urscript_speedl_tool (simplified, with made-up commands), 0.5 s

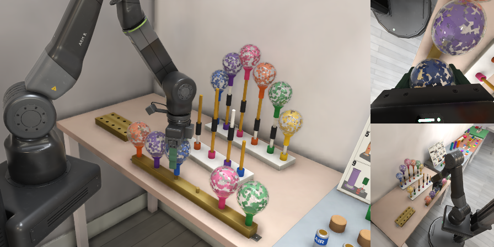R -1 553 910, 0 100 0, 24 0 97, 81. Base. Camera 661, 2 43 90, 100 -4 0

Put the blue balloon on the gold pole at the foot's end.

speedl(in_tool([-0.149, 0.039, -0.133, 0.00, 0.00, 0.13]), a=5)
rq_move(75)
set_base([0.000, 0.000, 0.000])
